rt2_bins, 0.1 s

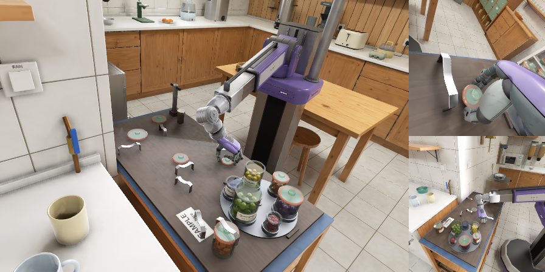R 609 123 29, 0 0 -100, -55 83 0, 48, tips 15 13 122, 24 75 123, 6 76 123, -9 31 78, -18 32 70. Base. Camera 1367 521 674, -69 -49 -54, -63 77 11

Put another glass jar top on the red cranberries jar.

0 128 128 128 128 128 128 151 129 135 127 128 127 127 128 125 127 128 128 127 128 128 127 128 128 128
